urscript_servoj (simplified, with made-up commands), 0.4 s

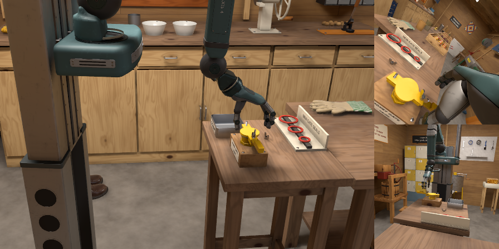R joints -5 53 131 -47 0, 496 57 144, 10 1 -99, 99 10 10, 77, tips 15 2 125, 21 93 126, 4 96 125. Torso joints 857. Base. Camera 309 -1074 667, -1 91 -42, 100 2 3
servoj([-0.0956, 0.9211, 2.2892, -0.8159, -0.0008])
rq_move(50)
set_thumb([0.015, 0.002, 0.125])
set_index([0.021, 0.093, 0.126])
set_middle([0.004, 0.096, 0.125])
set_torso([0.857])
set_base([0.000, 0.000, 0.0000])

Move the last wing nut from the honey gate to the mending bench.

servoj([-0.1224, 0.9672, 2.1777, -0.6538, -0.0018])
rq_move(145)
set_thumb([0.015, 0.021, 0.124])
set_index([0.021, 0.074, 0.125])
set_middle([0.004, 0.077, 0.125])
set_base([0.000, 0.000, 0.0001])
